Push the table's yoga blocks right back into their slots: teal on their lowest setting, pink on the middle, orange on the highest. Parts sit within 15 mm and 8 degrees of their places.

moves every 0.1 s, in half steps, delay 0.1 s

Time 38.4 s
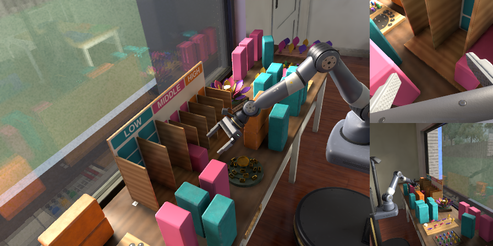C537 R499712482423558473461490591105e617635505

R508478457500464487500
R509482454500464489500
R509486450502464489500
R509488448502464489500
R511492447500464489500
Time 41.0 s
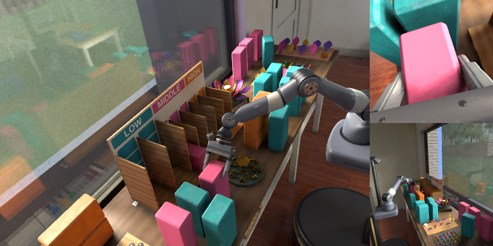C537 R496723449460571442417499556076e599656497

hold
hold
hold
hold
R503496501
R503480501500500500497
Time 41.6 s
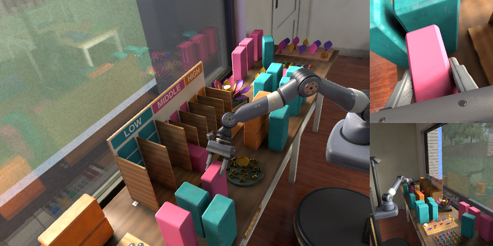C537 R496722449460571442417499556055e599656497

R504458501497502499500
R515428501492504495500
R529412502484508491500
R539420503477510485500
R546442503474512480500
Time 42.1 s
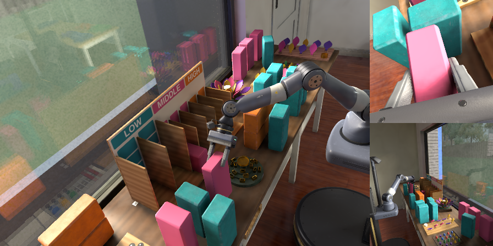C537 R500707449462568437420509559054e603650498

R548460502471514479500
R548470502470514481500
R546476503470514481500
R544478503472514481500
R541480502472514482500
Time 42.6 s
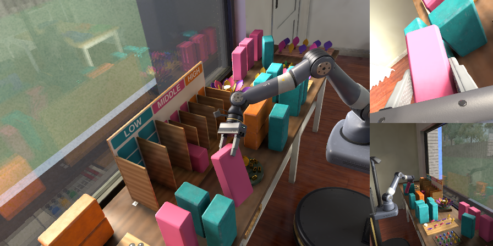C537 R513697450465554424434544561054e613638503

R541484502470516483500
R539486501470516481500
R534486500470516483500
R530486500471516485500
R527488499471518485500
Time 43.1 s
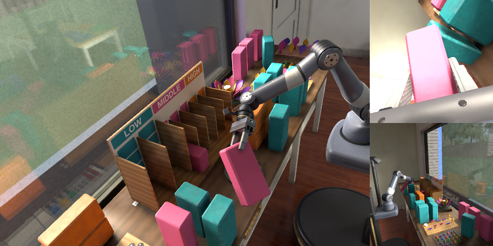C537 R522694450461539417451568555055e619633505

R521490499471518485500
R516490498469518486500
R513490500470520488500
R510490498472522487500
R508490499472520487500
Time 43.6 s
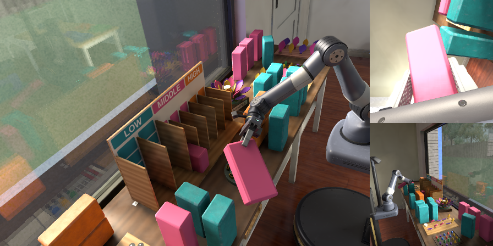C537 R526692449449521417470587540055e623630505

R506492500472522487500
R503494503472522489500
R501496504472522489500
R499498504472524489500
R498498505472524489500
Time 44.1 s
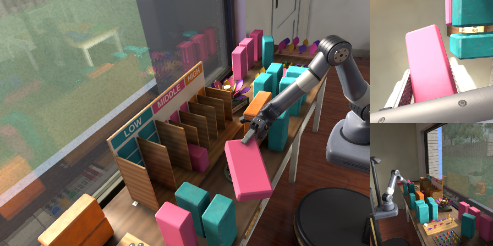C537 R526691450434507425488597520055e625628503

R498498507472524487500
R496500508472524487500
R496500508472524489500
R495502510474524488500
R496504512474526488500
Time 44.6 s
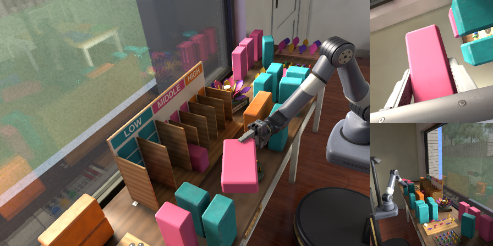C537 R525692451417499444503600493055e626628498

R496502512474526488500
R496506512474524488500
R497506514474524488500
R497506516474526488500
R497506514472526489500
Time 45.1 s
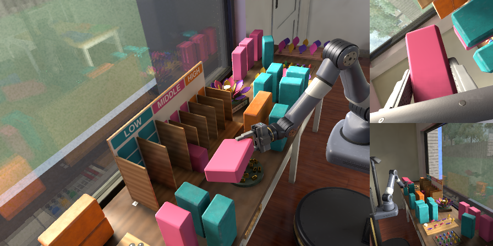C537 R523694454407498463510595470055e627628494

R498508513473526491500
R499510515475526490500
R500510517474524488500
R500510517472524489500
R500510517472526489500
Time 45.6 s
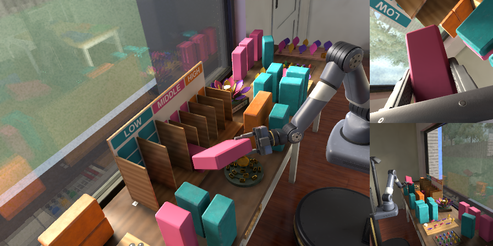C537 R522697459401504489509581443055e628629488

R502512516474526488500
R502512516474526488500
R504512516473524491500
R504514518473526491500
R504514518473526491500
